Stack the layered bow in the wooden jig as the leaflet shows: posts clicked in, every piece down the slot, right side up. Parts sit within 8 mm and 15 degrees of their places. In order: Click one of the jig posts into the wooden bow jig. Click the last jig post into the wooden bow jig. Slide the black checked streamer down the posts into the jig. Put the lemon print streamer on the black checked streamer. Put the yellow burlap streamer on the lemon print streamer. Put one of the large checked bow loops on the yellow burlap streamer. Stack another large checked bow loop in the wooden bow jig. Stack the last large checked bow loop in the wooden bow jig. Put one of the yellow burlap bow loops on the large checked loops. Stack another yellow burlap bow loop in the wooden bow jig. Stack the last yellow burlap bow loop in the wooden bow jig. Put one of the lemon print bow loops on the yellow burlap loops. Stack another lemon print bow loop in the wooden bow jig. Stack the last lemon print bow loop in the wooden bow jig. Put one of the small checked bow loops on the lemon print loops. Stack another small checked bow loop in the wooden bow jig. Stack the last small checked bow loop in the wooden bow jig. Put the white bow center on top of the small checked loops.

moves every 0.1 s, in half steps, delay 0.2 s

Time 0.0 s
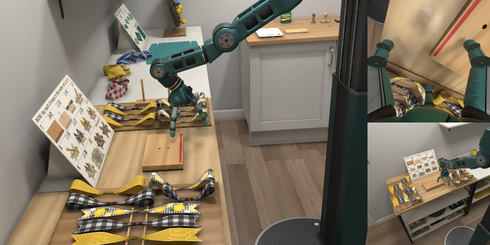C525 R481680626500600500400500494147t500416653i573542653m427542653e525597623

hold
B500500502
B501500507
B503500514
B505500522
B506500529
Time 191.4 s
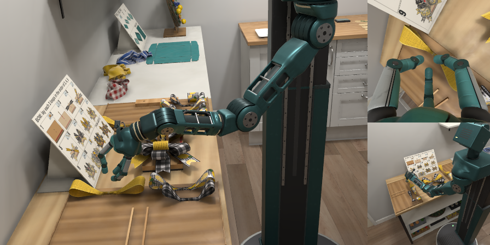C525 R427674534449586500586551501024t500479652i518510652m482510652e532644561

hold
R499508492
R500516490
R501524492
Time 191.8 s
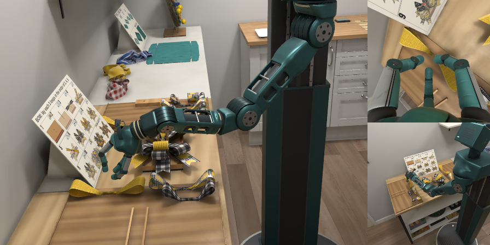C525 R427674535449586500586551501024t500479652i518510652m482510652e532644561

R501530494500500502500
R501538496
R500542498
R500540500
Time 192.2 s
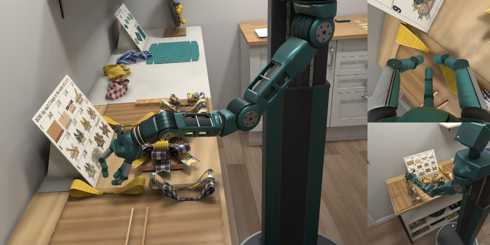C525 R427679534449586500586551501024t500479652i518510652m482510652e532644561

R500534500t500502500i498499500m502499500
R500524502t500504500i496498500m504498500
R500514500
Rt500504500i496498500m504497500
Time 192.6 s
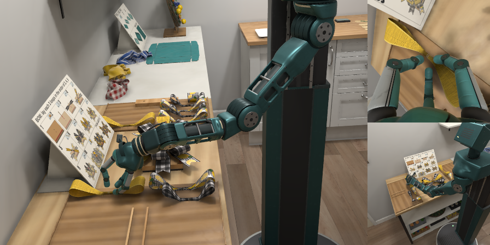C525 R427687533448586500586552501024t500480652i518510652m482510652e532644561

R500500500t500504500i496498500m504497500
Rt500504500i496498500m504497500
Rt500504501i496497500m505497500
Rt500504501i495497500m505497500
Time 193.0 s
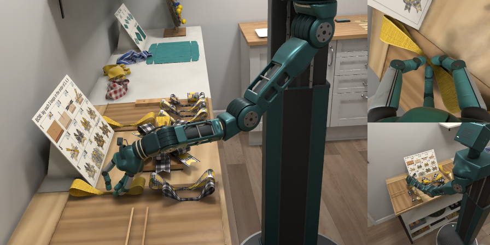C525 R427689533448586500586552501014t500485652i514508653m487508653e532644561

Rt500504500i495497499m505497499
Rt500506499i497498499m506497499
Rt500506500i499499499m502499499
Rt500503498i492496496m508496496
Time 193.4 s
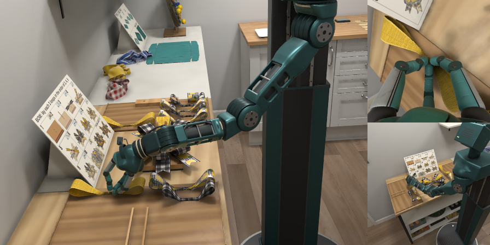C525 R427688533448585500585552501006t500490653i511506654m490506654e532644561

Rt500509494i483490490m516491489
Rt500515489i475485482m525486481
Rt500517488i471483478m528484477
Rt500514491
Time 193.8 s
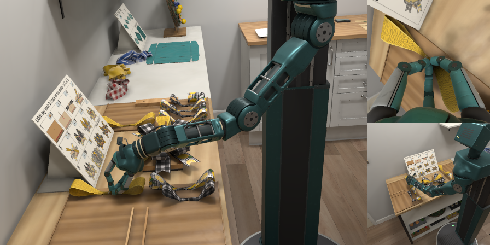C525 R427688533448585500585552501002t500495651i511506654m491505654e532644561

Rt500511492
Rt500510493
hold
R502496500
R502486500
R500468500
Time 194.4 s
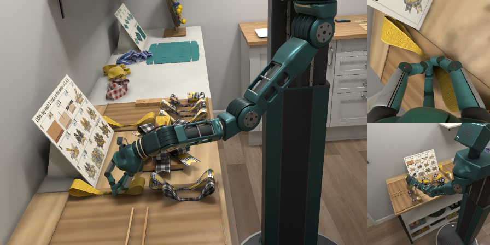C525 R427688533448585500585552501000t500501647i511506653m490506654e532644561

R500456498
R500450498
R500448500
R500450502
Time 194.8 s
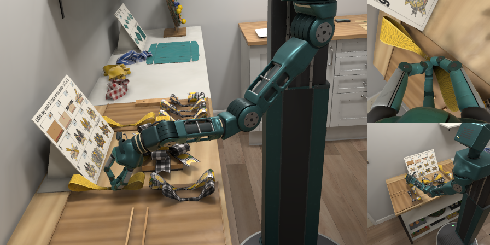C525 R427683533448586500586552501000t500501647i510506653m490506654e533644561

R499452504500502500500
R501456508502504500500
R504460515502506498500
R506466523502508498500
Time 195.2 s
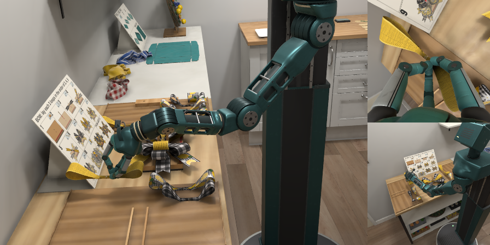C525 R427672534448586500586552500000t500501647i510506653m490506654e532643560

R508472530504510499500
R511482536504512499500
R514486543504514499500
R517490547504518501500
